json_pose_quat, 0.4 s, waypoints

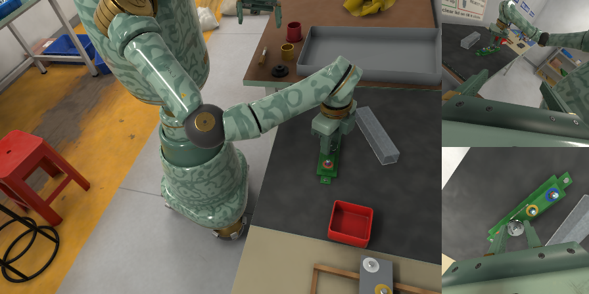R 509 -335 44, 0 1 -100, 65 76 0, 35. L 334 48 200, 7 -96 -28, -94 -15 31, 110. Base. Camera 398 -884 682, -20 64 -74, 98 10 -18
{"right": {"position": [0.509, -0.335, 0.044], "rotation": [0.003, -0.348, -0.937, -0.002], "gripper": 0.035}, "left": {"position": [0.334, 0.048, 0.200], "rotation": [0.477, 0.667, -0.441, 0.365], "gripper": 0.110}, "base": [0.000, 0.000, 0.000]}

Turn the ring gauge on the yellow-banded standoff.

{"right": {"position": [0.509, -0.334, 0.044], "rotation": [0.003, 0.073, -0.997, -0.003], "gripper": 0.025}, "left": {"position": [0.335, 0.048, 0.199]}}
